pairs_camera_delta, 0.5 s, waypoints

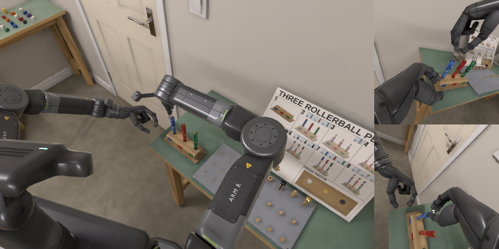R -66 -58 912, 5 61 79, -11 -78 61, 10, tips 15 33 125, 24 56 126, 6 59 125, -10 43 56, -22 42 51. L -149 11 994, 65 76 10, -66 62 -42, 29, tips 15 -25 125, 24 -69 126, 6 -69 126, -10 -40 66, -21 -39 59. Base. Camera 868, -5 -61 -79

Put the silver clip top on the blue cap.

R: position x=+2 y=+16 z=+21 rotation rx=+0.3 ry=-0.1 rz=+0.0 grip=-10 thumb thumb_x=+1 thumb_y=+10 thumb_z=-3 index index_x=-1 index_y=-6 index_z=-2 middle middle_x=+0 middle_y=-5 middle_z=-2 ring ring_x=+0 ring_y=+0 ring_z=+0 little little_x=+0 little_y=+0 little_z=+0 | L: position x=+0 y=+0 z=+0 rotation rx=+0.1 ry=-0.1 rz=+0.1 grip=+1 thumb thumb_x=+0 thumb_y=+0 thumb_z=+0 index index_x=+0 index_y=+0 index_z=+0 middle middle_x=+0 middle_y=+0 middle_z=+0 ring ring_x=+0 ring_y=+0 ring_z=+0 little little_x=+0 little_y=+0 little_z=+0 | base forward=+0 left=+0 turn_left=+0.0
